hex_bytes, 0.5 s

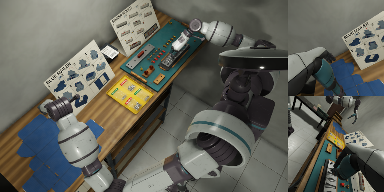R 249 1231 1127, -19 98 8, -76 -10 -64, 0, tips 21 47 153, 25 70 154, 9 55 79. L -410 1078 554, 0 100 0, 86 0 -52, 119, tips 21 13 152, 30 -130 154, 6 -130 154. Base. Camera 1342, 3 84 54, 100 -3 0

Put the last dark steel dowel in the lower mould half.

67D2B87B38087EF81EFF4800800800800800800800800800800800800800800800000800800800800800800800800800800800800
